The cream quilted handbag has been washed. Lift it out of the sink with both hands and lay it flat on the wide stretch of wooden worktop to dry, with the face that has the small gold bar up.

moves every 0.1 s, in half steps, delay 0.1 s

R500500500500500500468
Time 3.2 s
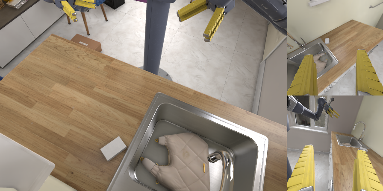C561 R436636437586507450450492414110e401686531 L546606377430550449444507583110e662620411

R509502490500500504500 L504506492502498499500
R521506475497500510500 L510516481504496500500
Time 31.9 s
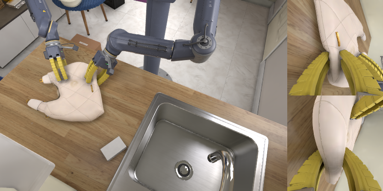C561 R411679367527561425517421441026e364614486 L445679366443572460429433479028e564634380

hold
R498498501502500499540 L503500501499500498540
R499496503502500499540 L503498501
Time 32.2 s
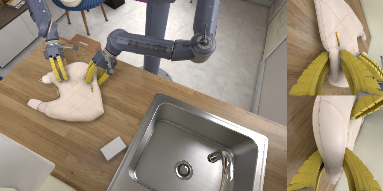C561 R412679367527561425517421441026e364614486 L445679366444572459429433479028e564634380

R497494503502500499540 L503496503500502500500
R498494505502500499540 L503494503
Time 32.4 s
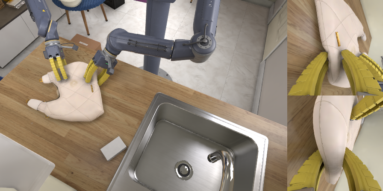C561 R411678367527561425517421441026e364613486 L445679366444572459429433479043e564633380

R500494506502500499540 L505494502
R499492509500500500528 L506494504
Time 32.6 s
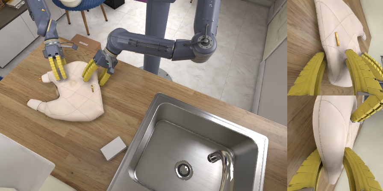C561 R411678368527561426517421441047e364613487 L445678366443572460429433480067e565633380

R496492517 L514496510e510480492
R491494527 L523496517e517466487
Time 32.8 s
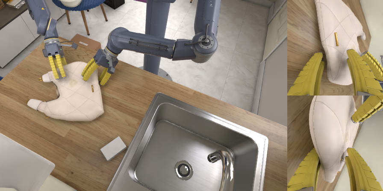C561 R410677369527561425517421441067e363612489 L447677368443572460429433480069e566632379

R486494537 L534494522e522456483
R485492546 L538492526e523444483
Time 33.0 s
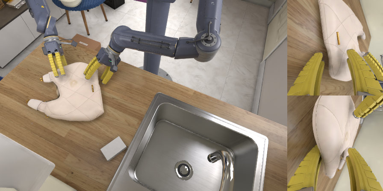C561 R409676372527561425517421441070e363612490 L449677369443572460429433480069e567629379

R483482551 L544482531e525436482
R481470552 L546470532e527436486
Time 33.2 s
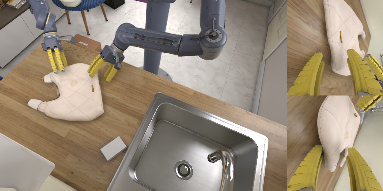C561 R408675377527561425517421441071e361611495 L454676372443572459429432480069e570624377

R480450555 L549452533e531438486
R481438556 L547438534e533442490
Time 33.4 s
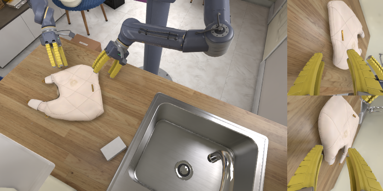C561 R405671383527561425517421441070e359608502 L459672376443572459429432480069e573617375

R484440549 L542440531
R488454537 L533452524
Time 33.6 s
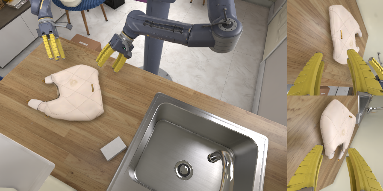C561 R403664389527561425517421441070e358604509 L464665380443572459429432480069e577611374

R494474519 L518474513
hold
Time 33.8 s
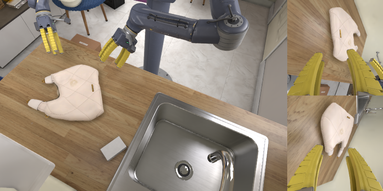C561 R402659393527561425517421441070e357601515 L467660382443572460429433480069e580606373

L499500498
R500502500
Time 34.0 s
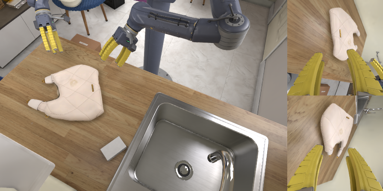C561 R402659393527561426517421441070e357601516 L467660382443572460429433480069e580606373

hold
hold
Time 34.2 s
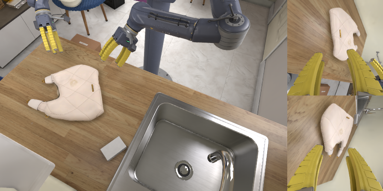C561 R402659393527561426517421441070e357601515 L467660382443572460429433480069e580606373

hold
hold
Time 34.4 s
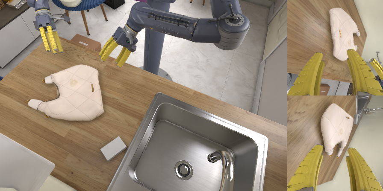C561 R402659393527561426517421441070e357601516 L467660382444572460429433480069e580606373

hold
hold
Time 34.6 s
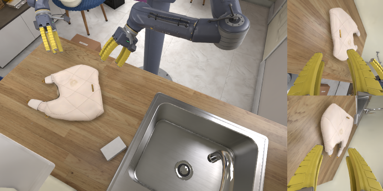C561 R402659393527561426517421441070e357601516 L467660382444572460429433480069e580606373

hold
hold
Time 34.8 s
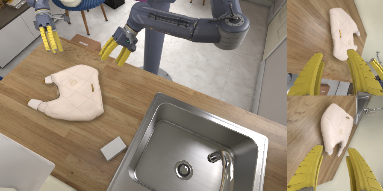C561 R402659393527561426517421441070e357601516 L467660382444572460429433480069e580606373

done
